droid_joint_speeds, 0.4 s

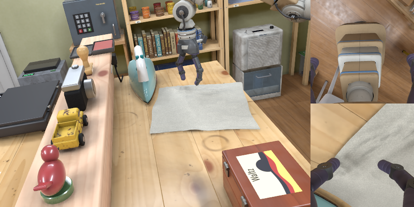R joints -33 133 24 86 -68 35 37, 401 -492 44, 4 3 -100, 19 98 4, 56, tips 0 -42 146, 0 31 147. L joints 125 -13 -90 92 -81 31 -72, 283 -24 61, 0 0 -100, 0 -100 0, 126, tips 0 75 146, 0 -74 147. Torso joints 409. Camera 1129 125 474, -58 -66 -47, -69 71 -14

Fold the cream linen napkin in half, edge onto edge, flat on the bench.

[-0.02, -0.01, 0.11, 0.04, -0.11, -0.04, 0.62, 0.73, 0.000, 0.028, -0.005, 0.000, -0.036, -0.010, 0.00, 0.00, 0.00, 0.00, 0.00, 0.00, 0.00, 0.00, 0.000, 0.000, 0.000, 0.000, 0.000, 0.000, 0.000]
